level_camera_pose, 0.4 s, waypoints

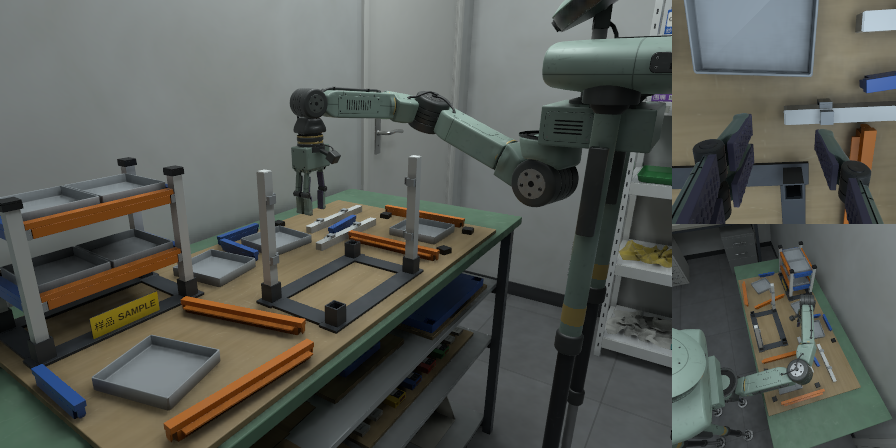R -62 330 1160, 2 100 -1, 64 0 77, 50. Base. Camera 461, 0 31 95, 100 1 0
R485583540502600499564500577050 B500500500

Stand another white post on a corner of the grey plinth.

R483586550496600509591500541050
